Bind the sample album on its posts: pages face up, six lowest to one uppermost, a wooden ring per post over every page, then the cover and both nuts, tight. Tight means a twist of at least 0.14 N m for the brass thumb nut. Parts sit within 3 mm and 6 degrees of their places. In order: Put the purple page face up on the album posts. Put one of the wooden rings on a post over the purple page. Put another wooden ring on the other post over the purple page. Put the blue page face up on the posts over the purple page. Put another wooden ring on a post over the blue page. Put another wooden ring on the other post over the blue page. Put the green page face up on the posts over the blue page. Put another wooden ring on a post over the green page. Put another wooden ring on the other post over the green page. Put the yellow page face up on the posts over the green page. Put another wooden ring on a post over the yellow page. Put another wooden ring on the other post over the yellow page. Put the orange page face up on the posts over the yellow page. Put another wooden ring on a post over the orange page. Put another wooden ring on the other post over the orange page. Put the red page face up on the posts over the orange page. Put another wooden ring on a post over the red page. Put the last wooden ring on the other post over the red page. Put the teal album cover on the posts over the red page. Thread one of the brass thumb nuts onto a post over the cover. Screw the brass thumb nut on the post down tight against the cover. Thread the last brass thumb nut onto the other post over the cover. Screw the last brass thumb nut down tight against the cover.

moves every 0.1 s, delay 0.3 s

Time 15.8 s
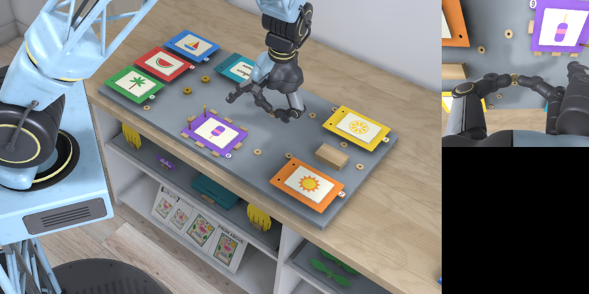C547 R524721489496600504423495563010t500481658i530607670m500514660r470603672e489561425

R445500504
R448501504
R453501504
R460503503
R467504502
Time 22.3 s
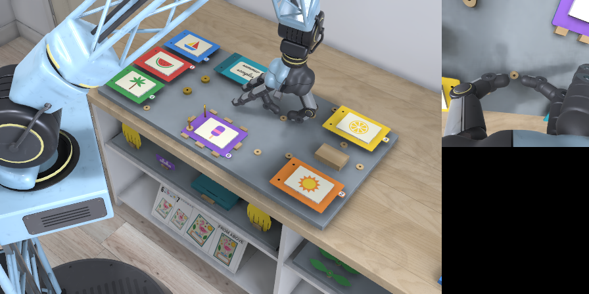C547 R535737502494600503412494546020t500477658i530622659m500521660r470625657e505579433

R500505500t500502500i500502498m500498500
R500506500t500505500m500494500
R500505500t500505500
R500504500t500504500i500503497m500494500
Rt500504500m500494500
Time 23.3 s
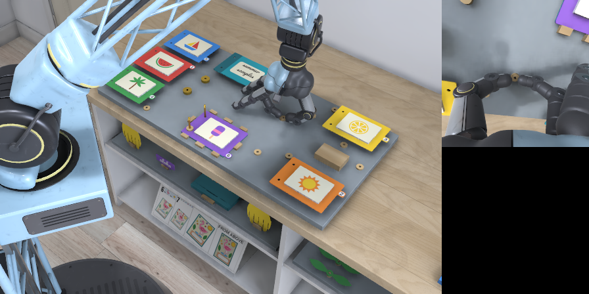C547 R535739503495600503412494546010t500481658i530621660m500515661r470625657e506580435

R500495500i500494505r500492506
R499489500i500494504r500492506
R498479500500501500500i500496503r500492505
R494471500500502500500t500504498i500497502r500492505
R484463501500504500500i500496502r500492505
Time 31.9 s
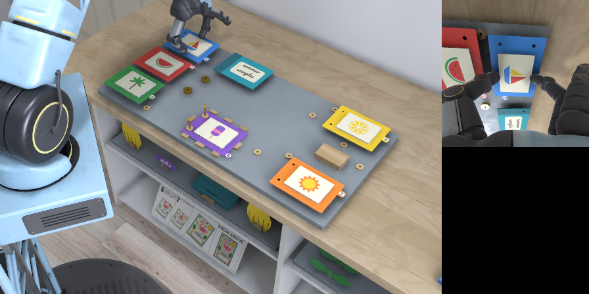C547 R473732575503600504563495577058t500458667i530620661m500539669r470624657e448574501

R500507499t500503499i500499501m500493498r500493505
Rt500504499m500491497r500493505
R500506499501500499500t500505499i500499500m500490496r500492505
Rt500506499i500498501m500489495r500492505
Rt500506499i500497502m500488495r500492505
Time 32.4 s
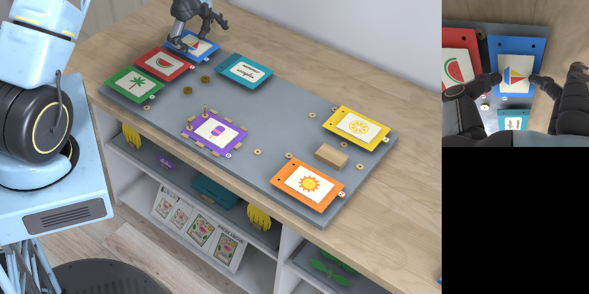C547 R473732576503600504563495577051t500462664i530612667m500536668r470612666e449575501

R500504500t500506498i500493504m500487495r500493504
R500499500r500492504
R500492499t500507498i500494503r500493503
R501480495i500494503
R502471489500500500500t500508497i500494503r500497502
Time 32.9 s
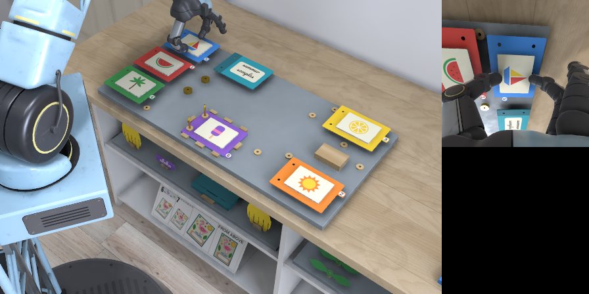C547 R473732576503600504563495577051t500462664i530607671m500536667r470601673e448575501

R506470475i500494503
R509476461499500501500
R512485450i500496502m500488496
R512492445499500501500
R513498443
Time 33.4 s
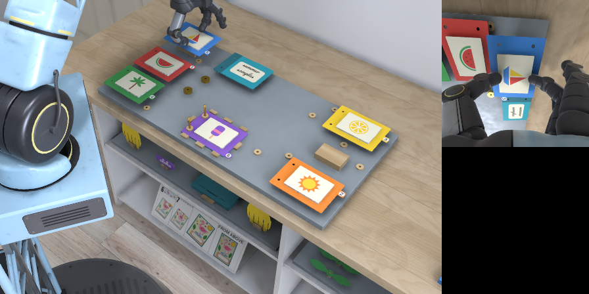C547 R475722569504600504563494577051t500461664i530598675m500536666r470595676e447568494

R513499443498500501500
R513500443
R512500445
R512500444499500501500
R513499443498500501500
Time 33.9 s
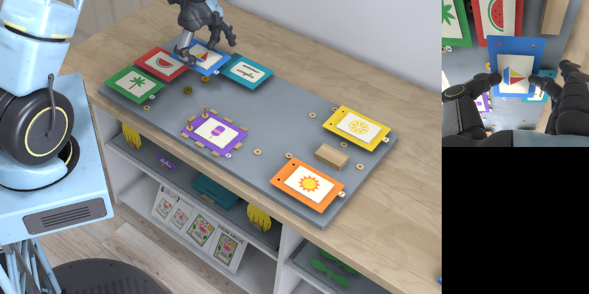C547 R482719541502600503563496578051t500461664i530595676m500536666r470595677e450557478

R513499444
R512500444
R512501446499501501500
R512501448
R510501454498500501500
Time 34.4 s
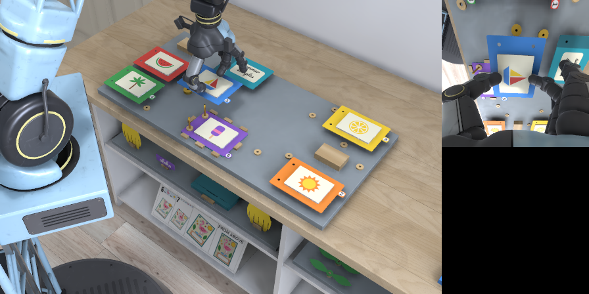C547 R489718512502600502563497578051t500461664i530595676m500536666r470595677e454550463

R508503461
R507505470
R506506478
R502504488
hold
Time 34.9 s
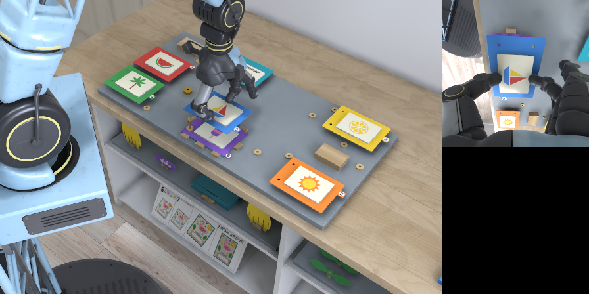C547 R494720489500600501563499578051t500461664i530595676m500536666r470595677e457547451

hold
R500500500
hold
R499501502
R495502506
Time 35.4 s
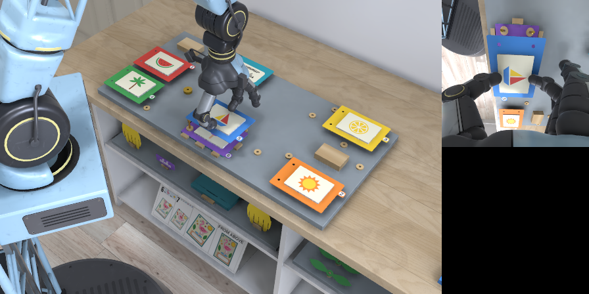C547 R496721484500600500563500578051t500461664i530595676m500536666r470595677e459547449

R493503508
R491503508
R492504507
R494505505
R497506502
R499506500t500509496m500489497
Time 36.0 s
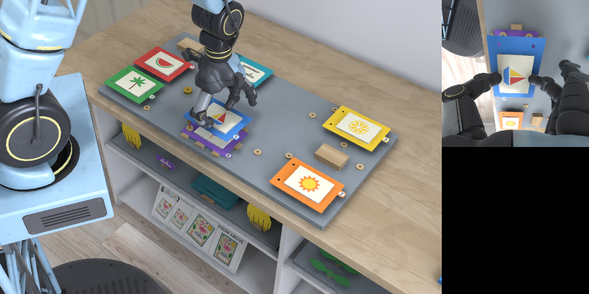C547 R493722487500600500563500578051t500461664i530595676m500536666r470595677e458548451

R500505500
R500505500
R500505500
R500507499
R500506500
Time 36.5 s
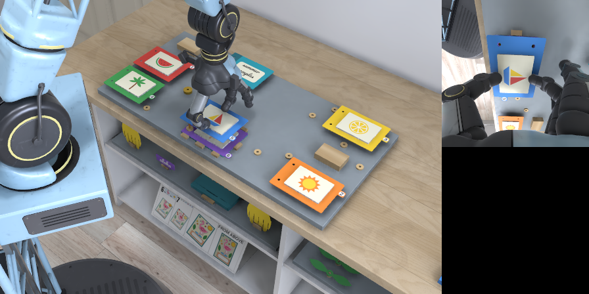C547 R491725488500600500563500578052t500462664i530595676m500536667r470595677e460549454

R500503500
hold
hold
hold
R500507500
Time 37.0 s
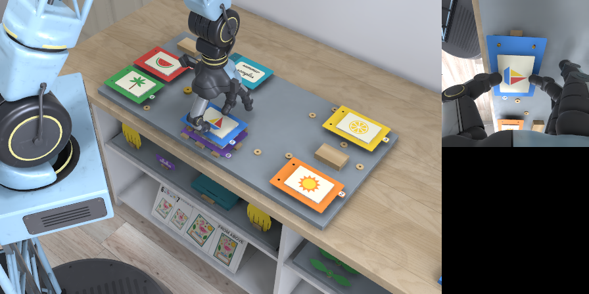C547 R491728489500600500563500578052t500462663i530595676m500537667r470595677e462551456

R500514500
R500517500
R500514500
R500509500
R500506500
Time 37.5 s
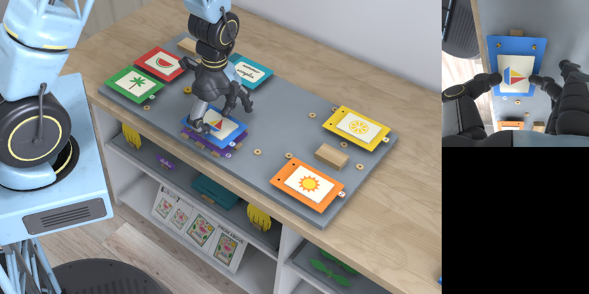C547 R491730488500600500563500578052t500462663i530595676m500537667r470595677e463553458

hold
hold
hold
Rt500506497m500491497
R500499500t500502499m500497499
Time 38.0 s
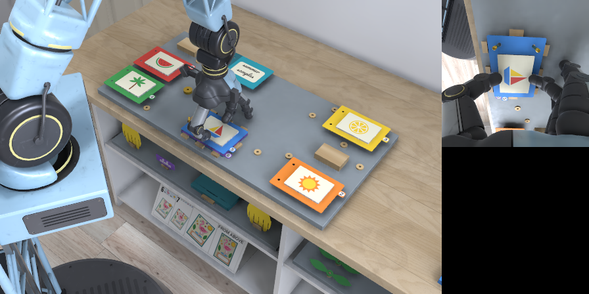C547 R491735489500600500563500578052t500462663i530595676m500537667r470595677e466556461

R500497500t500500501m500500501
R500496500m500501502
Rt500499502m500502503
Rt500496505i500508496m500504504r500509496
Ri500517491r500517491
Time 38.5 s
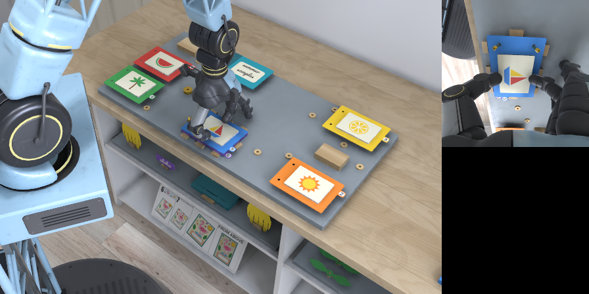C547 R491734489500600500563500578052t500462663i530595676m500537667r470595677e466555461

Rt500497503i500517490r500517490
R500498499t500500499i500522484m500499497r500522484
R501493499500498500500t500505492m500495491
R503487498500495500500t500511489m500492489
R512485492501488500500t500510491m500491492
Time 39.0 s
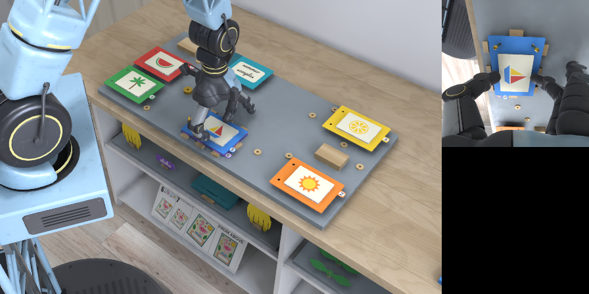C547 R491734489500600500563500578060t500458669i530609669m500541671r470609670e466555460

R523486484501482500500t500507495m500490497
R533491478502477500500i500501499m500490499e515498469
R536496476502475499500t500502500m500495500e517501473
R537502476502474499500t500502501m500495500e521505476
R536506476502475499500t500503501m500496500e524509478
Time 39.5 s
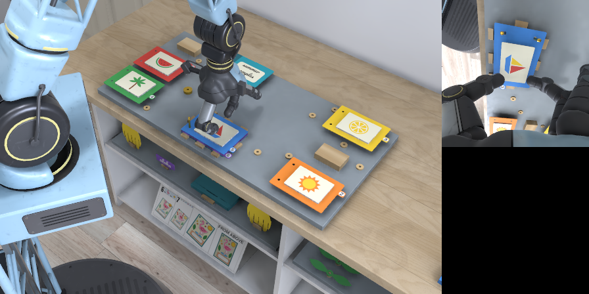C547 R496728485501600501550499586039t500468658i530624657m500530660r470624657e466552452

R530513480502477500500t500505501e527513481
R522519485502480500500t500506500
R511521492501487500500m500499500
R504518497501494499500t500499500m500499500
R500510500500498499500t500501499i500498502m500495498r500498502
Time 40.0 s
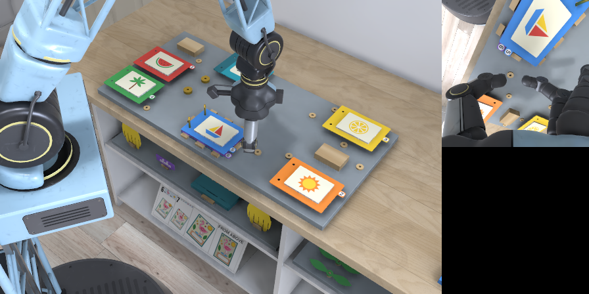C547 R514729474500600505508495600027t500472658i530625657m500522660r470624657e477555439

Rt500501500i500501500m500499500r500501499
Rt500501500i500501500m500499500
Rt500502500m500502501
R500500500
R501503500r500503497
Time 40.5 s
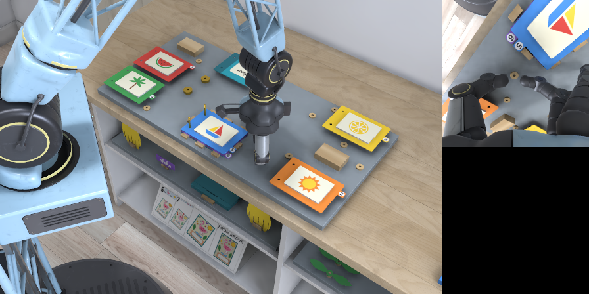C547 R517737472499600506495494600020t500475658i530624657m500518659r470624658e485560438

R501506500t500502500m500498500r500502498
R500507500t500505500m500495500
R499505500
R499503500t500505500m500495500
R500502500t500504500m500495500
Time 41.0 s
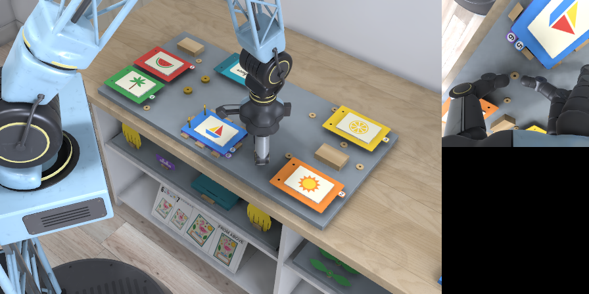C547 R518738472500600506496494600020t500477658i530625657m500520660r470622659e486561439

Rt500503500m500495500
Rt500499499i500499501m500498498
Rt500501498i500494505m500495496r500499500
Ri500493506r500496504
R500500500t500503499i500493506m500494497r500494505
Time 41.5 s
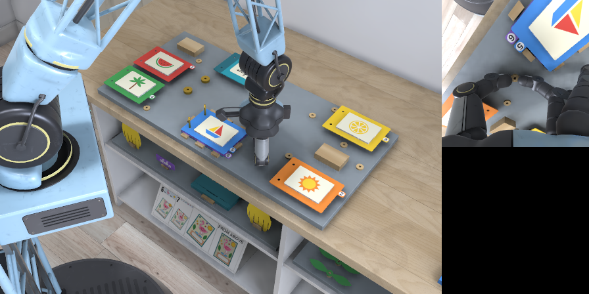C547 R517739472500600506496494600010t500482658i530625657m500515661r470622660e487562440

R500495500i500492506r500495504
R500489500i500492506r500495503
R500480500500498500500i500492506m500495498r500496503
R498472501500495500500i500492505
R490464505500488500500i500494504r500495503
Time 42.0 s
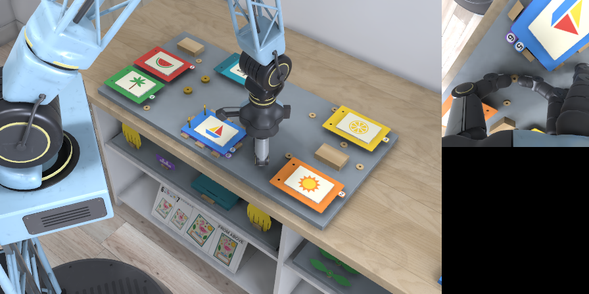C547 R517739472500600506496494600010t500481658i530617664m500514660r470616665e486562440

R479462511500481500500r500498501
R467469517500477500500i500496502
R457479523500476501500i500497501r500497502
R451490526500475501500
R450496527500475501500i500497502
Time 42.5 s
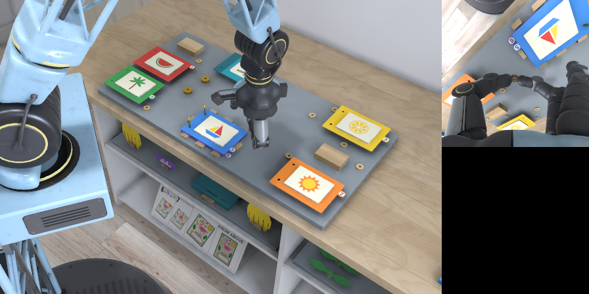C547 R513724474499600506480494598010t500481658i530606671m500514660r470608670e475552433

R452500525500477501500
R456502523500479501500
R462503520501481501500
R469505516501485501500
R480508510500490501500i500501499
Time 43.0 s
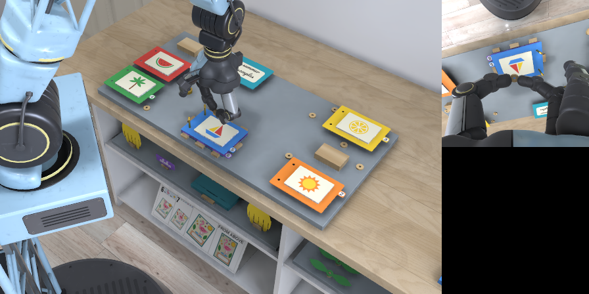C547 R489718486497600504441495580010t500481658i530602673m500514660r470606671e464547436

R489510506500494501500
R495508503500497501500
Ri500499500
hold
hold
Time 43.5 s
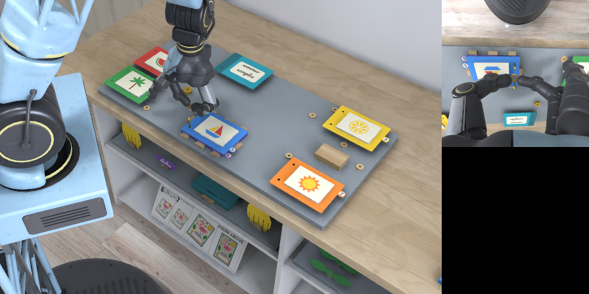C547 R476721493495600503423494564010t500481658i530601674m500514660r470605672e464548443

R499503498
R497507496
R497510497
R499510498
R500508499
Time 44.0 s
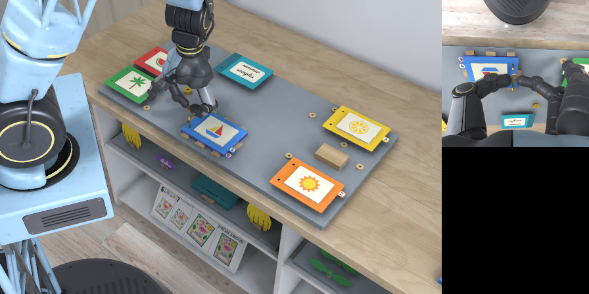C547 R475723493495600504423494563010t500481658i530600674m500514660r470605672e465549444

R500506500
R500505500
R500506500
R500506500
R500506500
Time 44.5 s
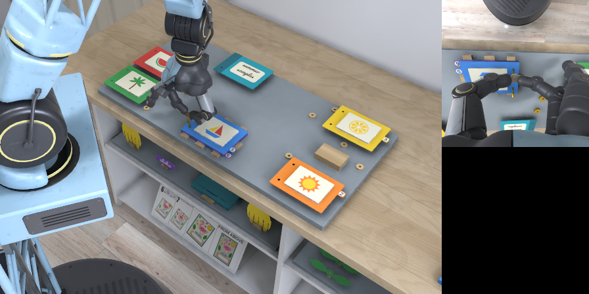C547 R474727492495600504423494563010t500481658i530600674m500514660r470605672e467551447

hold
hold
hold
R500508500
R500515500
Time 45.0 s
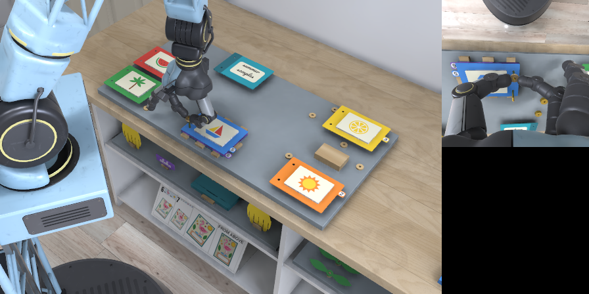C547 R474730492495600503423494563010t500481658i530600674m500514660r470605672e468553450

R500516500
R500510500
R500504499
hold
hold
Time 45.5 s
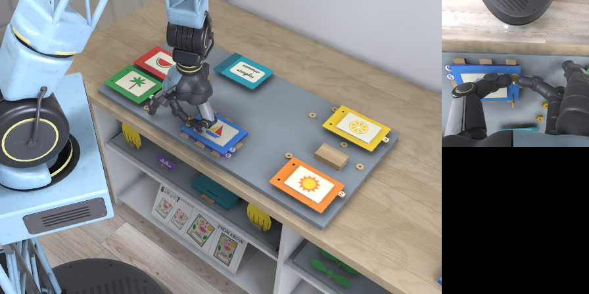C547 R474735493494600503423494563010t500481658i530600674m500514660r470605672e471555454

R500500500
Rm500497499
Rt500501500m500499500
R500499500t500499500m500501500
hold
Rt500498500m500501500
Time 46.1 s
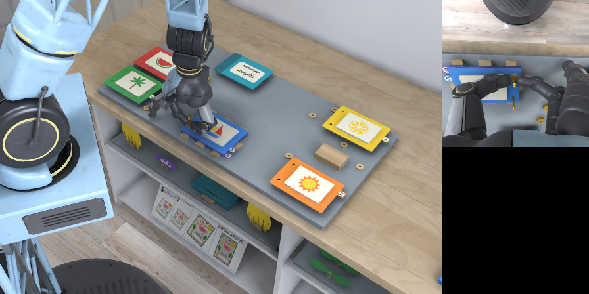C547 R474736492495600504423494563010t500481658i530600674m500514660r470605672e471556456

Rt500496500i500510494m500505500r500508495
Ri500517489m500506500r500512492
Rt500498500i500519488r500514489
R500499500i500515490r500510491
R500494500i500509493r500509492
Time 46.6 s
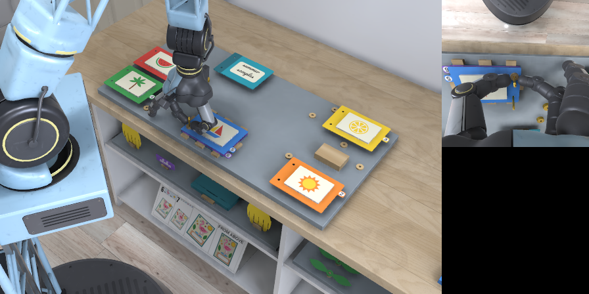C547 R474736492495600504423494563013t500479658i530601673m500516660r470607671e471556456

R500487500i500504496r500509492
R502479500500501499500i500502498
R507474500500503500500i500505496r500508493
R523479503500508500500i500505496r500505496
R541488505500513500500r500504496
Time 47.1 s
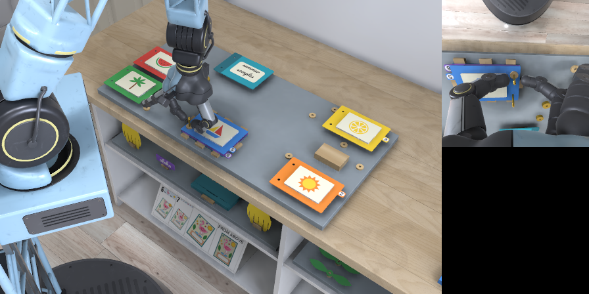C547 R474733493495600504423494563020t500477658i530621660m500521660r470619662e470554453

R552496508500516500500r500501499
R555498508500517500500
R555499507500517500500
R555500507500518500500
R555501508500518500500
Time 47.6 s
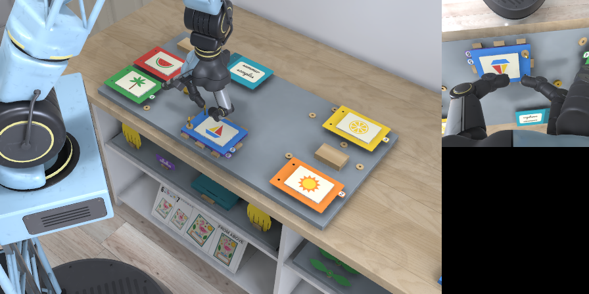C547 R488725495496600504434494575020t500477658i530624658m500521660r470625657e471552444

R555500507500517499500
R555500507501517499500
R554500507500517499500
R555501508500517499500
R554503508500517499500
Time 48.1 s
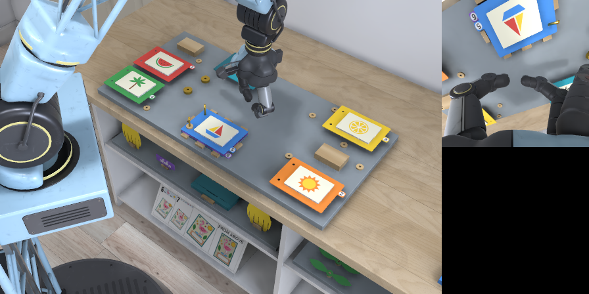C547 R517725499497600505461494592020t500477658i530623658m500521660r470625657e482559443

R550507507500516499500
R544512506500515499500
R533518505500513499500
R522522503500510499500
R511522501501506499500
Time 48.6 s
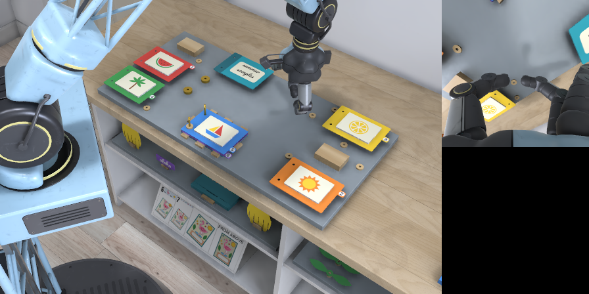C547 R544726503498600506490494599020t500477658i530623658m500521660r470625657e492569446

R504518501501503499500
R500510500
R499504500500500499500
hold
hold
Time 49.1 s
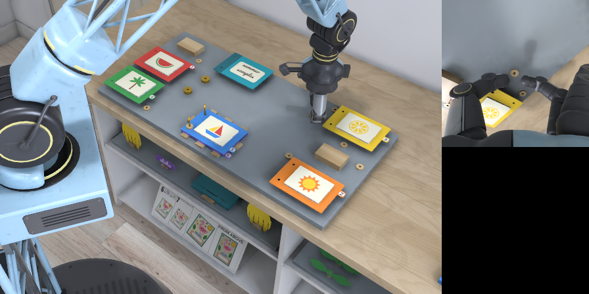C547 R555736505499600506506494600020t500477658i530623658m500521660r470625657e500578451

R499503500
R499506500t500502500m500498500
R499507500t500505500m500495500
R500505500m500495500
Rt500504500m500495500
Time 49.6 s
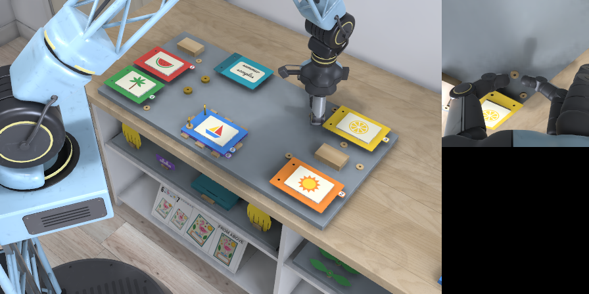C547 R555737505500600506506494600020t500477658i530623658m500521660r470625657e500578451

R500501500t500504500m500495500
Rm500495500
Rt500499500m500498499r500499501
Rt500501498i500499501m500495497r500496503
Ri500494505m500495496r500493506
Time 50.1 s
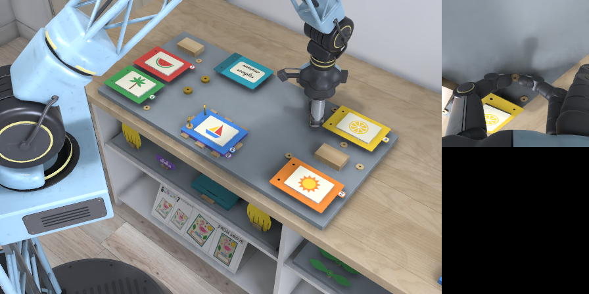C547 R554739505500600506506494600010t500482658i530623658m500515661r470625657e500580452

Rt500503499i500492507m500494497r500493506
R500496500i500492507r500492506
R500490500500499500500i500493505r500492506
R499480500500496500500t500504498r500492506
R495472500500492500500r500492505
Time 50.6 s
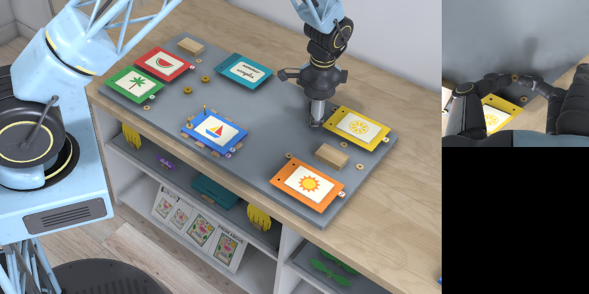C547 R554739505500600506506494600010t500481658i530619662m500514660r470619661e500580452

R486465500500487500500i500502499r500493505
R476463501500484500500
R463469500500483500500r500496502
R453478501500482501500r500499500e473474492
R446488501500481501500e475478496
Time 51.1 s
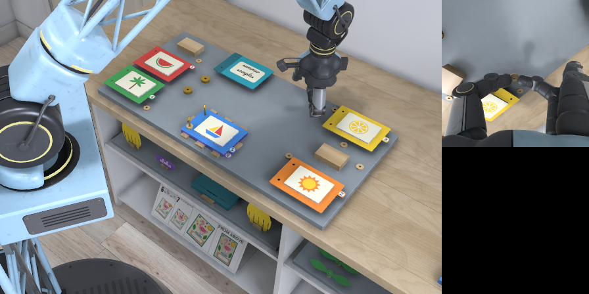C547 R552729505500600506495494600010t500481658i530607671m500514660r470607670e496573448

R444495502500481501500r500498501e478482497
R443499501499482501500e481485498
R444500501499482501500r500496502e482486499
R444500501500481501500
R444500501500482501500
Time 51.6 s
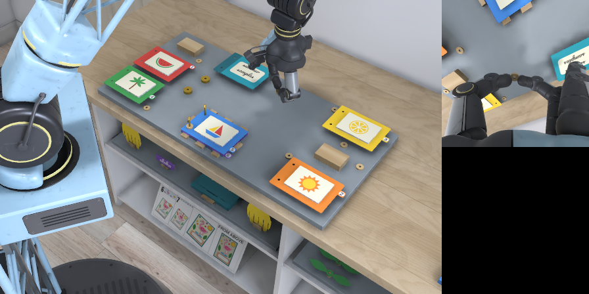C547 R528718505498600506463494593010t500481658i530609669m500514660r470605671e483560443

R447501501500483501500
R452501501500484501500
R459503500500486501500
R467504500500489501500
R478508501500492501500
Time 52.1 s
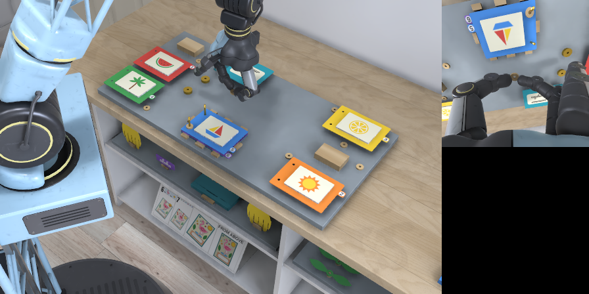C547 R500718505497600505436494576010t500481658i530609669m500514660r470601673e473553444

R488510501
R495508499500498500500
R498503500500499500500
R500500500
hold
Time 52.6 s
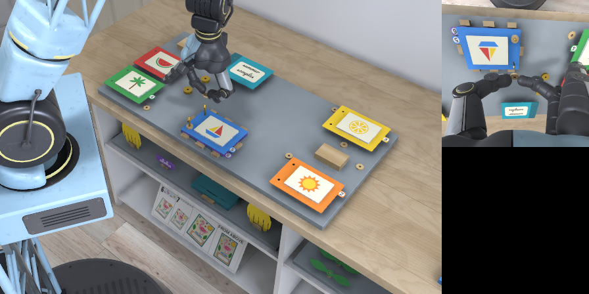C547 R485722505495600504423494564010t500481658i530609669m500514660r470601673e470552447

hold
hold
R500500500503501498500
R499500499506501495500
R498500497508501492500
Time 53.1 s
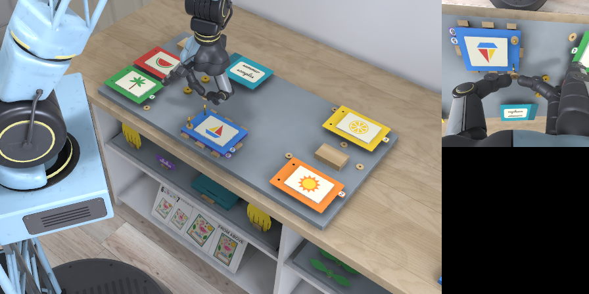C547 R485722505495600504423494563010t500481658i530609669m500514660r470601673e471553447

R498500497510501491500
R499501497510501492500
R498500497508500493500
R498500498507500494500
R498500499506500494500
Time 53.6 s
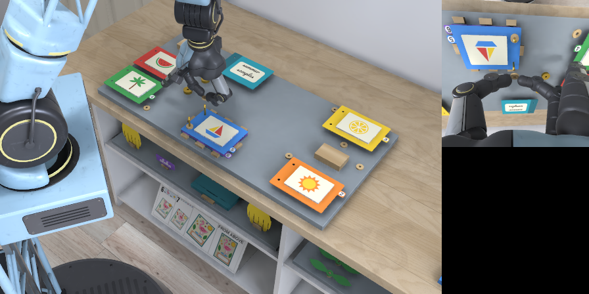C547 R485723505504599514423494564010t500481658i530609669m500514660r470601673e464549448

R499501498507501494500
R499500499507501494500e479499520
R500499499506501494500
hold
R500500500501500498500
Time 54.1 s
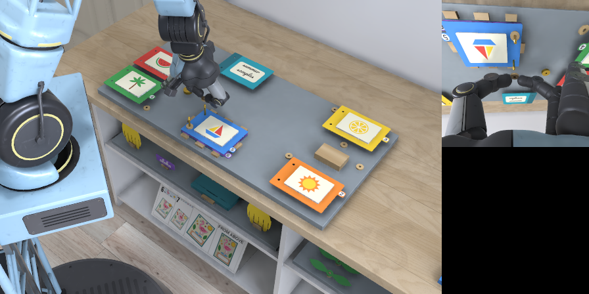C547 R484723504514595527423493563010t500481658i530609669m500514660r470601673e453547456

hold
hold
R500501500
R500504499
R500506499
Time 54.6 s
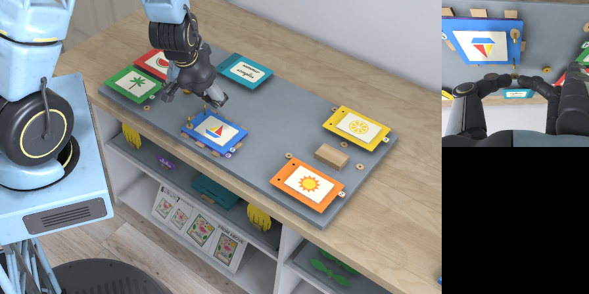C547 R484723504520592533423494563010t500481658i530609669m500514660r470601673e448547461

R500507499
R500507499
hold
hold
R500500500
